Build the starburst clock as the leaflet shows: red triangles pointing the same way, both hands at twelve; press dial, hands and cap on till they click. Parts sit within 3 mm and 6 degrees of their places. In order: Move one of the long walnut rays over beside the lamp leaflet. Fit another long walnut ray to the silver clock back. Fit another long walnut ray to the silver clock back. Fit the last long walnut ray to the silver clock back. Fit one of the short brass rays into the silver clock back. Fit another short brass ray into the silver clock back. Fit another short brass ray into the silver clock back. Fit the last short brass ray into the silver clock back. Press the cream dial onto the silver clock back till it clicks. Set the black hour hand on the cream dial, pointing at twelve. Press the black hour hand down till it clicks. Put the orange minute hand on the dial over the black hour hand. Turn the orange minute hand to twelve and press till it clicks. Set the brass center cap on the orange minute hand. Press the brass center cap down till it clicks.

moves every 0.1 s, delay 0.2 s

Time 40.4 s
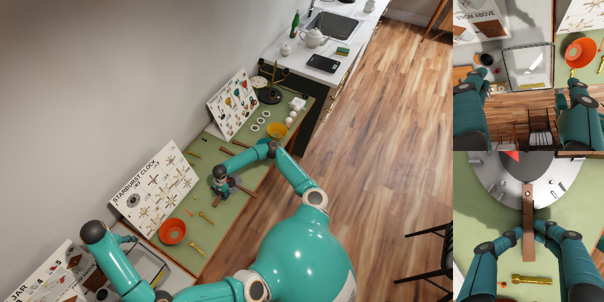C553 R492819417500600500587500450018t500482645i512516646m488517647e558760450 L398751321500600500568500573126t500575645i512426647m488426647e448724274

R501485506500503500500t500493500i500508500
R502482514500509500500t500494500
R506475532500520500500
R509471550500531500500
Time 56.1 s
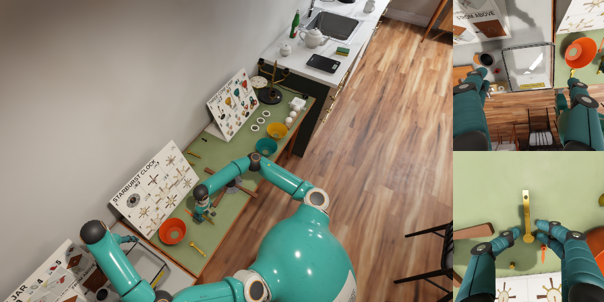C553 R471813386500600500437500422025t500478646i512521647m488521647e533756428 L398751321500600500568500573126t500575645i512426647m488426647e448724274

R501514502
R501515501t500506500i500495500m500495500
R501511500t500506500i500495500m500495500
Rt500506500i500495500m500495500
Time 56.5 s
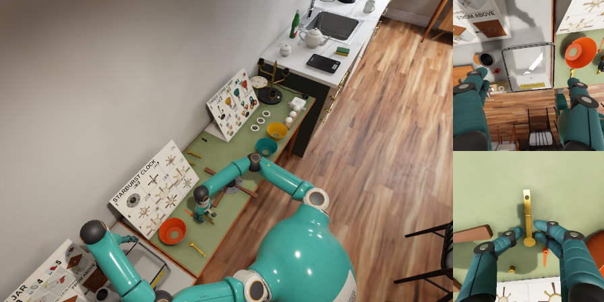C553 R471818387500600500437500422016t500484646i512517647m488517647e533758429 L398751321500600500568500573126t500575645i512426647m488426647e448724274

Rt500506500i500495500m500495500
R499500500t500506500i500495500m500495500
Rt500503498i500498499m500498499
Rt500507497i500495498m500495498
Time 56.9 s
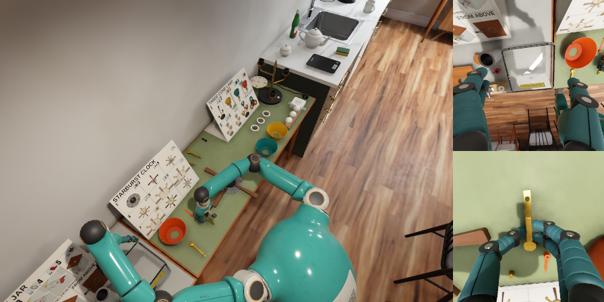C553 R472819387500600500437500422007t500489647i512513647m488513647e533759429 L398751321500600500568500573126t500575645i512426647m488426647e448724274

Rt500510494i500493496m500492496
R500499500500499500500t500511494i500492496
R501493500500498500500t500512495i500491497m500491497
R502485502500496500500m500491497
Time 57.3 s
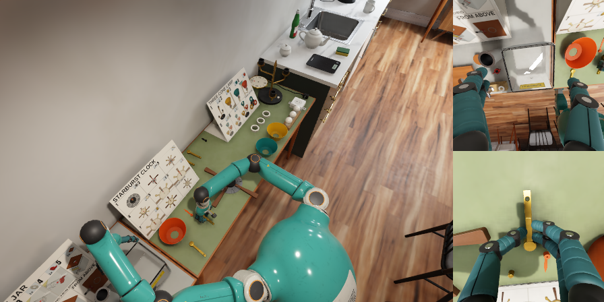C553 R471819387500600500438500422005t500490645i512512646m488512647e533759429 L398751321500600500568500573126t500575645i512426647m488426647e448724274

R505481508500486500500t500511496
R509482514500474500500
R513488519500465500500e516493517
R516496521500459500500e517496518
